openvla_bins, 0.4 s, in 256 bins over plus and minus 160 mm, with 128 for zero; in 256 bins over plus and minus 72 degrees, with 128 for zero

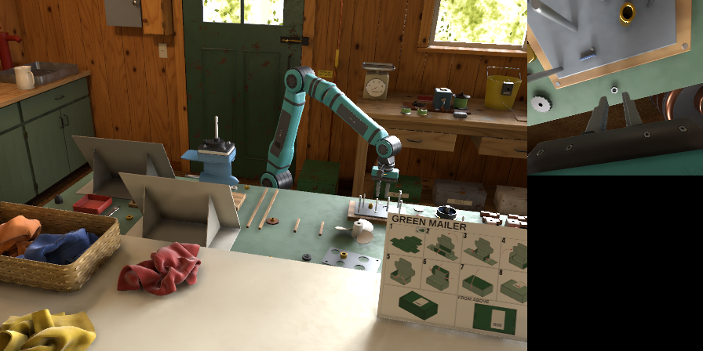R 525 83 2064, -2 91 42, -96 -13 24, 25. Base. Camera 967, 2 -91 -41

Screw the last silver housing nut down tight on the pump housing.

128 144 136 127 127 127 59 128 128 128
